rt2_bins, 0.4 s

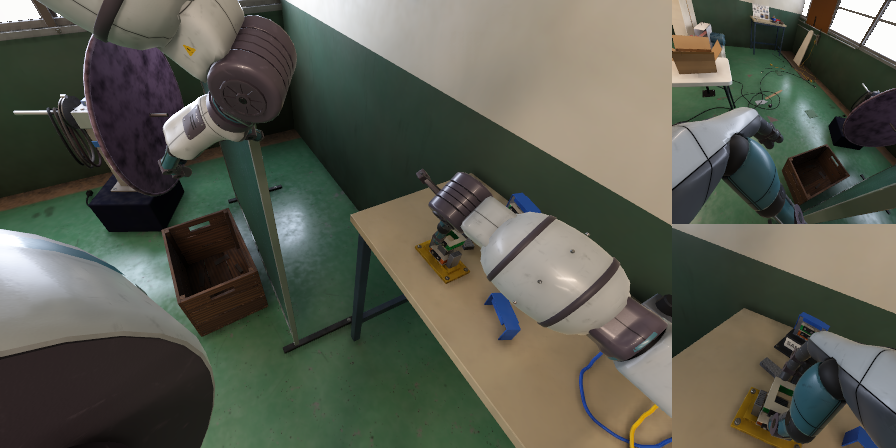R 714 102 105, 11 21 -97, 87 -50 -1, 52, tips 21 20 153, 30 92 155, 6 93 155. L 403 497 375, 53 39 -75, 76 -61 22, 119, tips 21 13 152, 30 -130 154, 6 -130 154. Base. Camera 116 46 685, 58 39 -72, 56 -83 0

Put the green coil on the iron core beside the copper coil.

0 128 130 126 128 128 128 176 128 128 128 128 128 128 128 128 128 128 128 128 128 128 128 0 128 128 128 128 128 128 128 128 128 128 128 128
